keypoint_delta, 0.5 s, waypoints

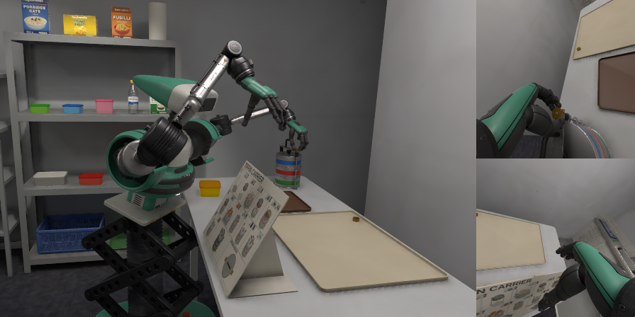R 79 142 1130, 0 100 0, 92 0 -39, 96, tips 15 -12 123, 21 106 124, 4 106 125, -13 107 122, -28 104 102. L 302 350 1902, 0 100 0, -78 0 62, 20, tips 17 -31 124, 24 -65 125, 6 -66 125, -10 -41 57, -22 -41 52. Base. Camera 1312, 1 21 98, 100 -3 0

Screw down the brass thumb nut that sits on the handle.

R501501500499499500499500500 L501499499487499470513499533t500503500i500498500m500498500r500500500l500500500 B500500500
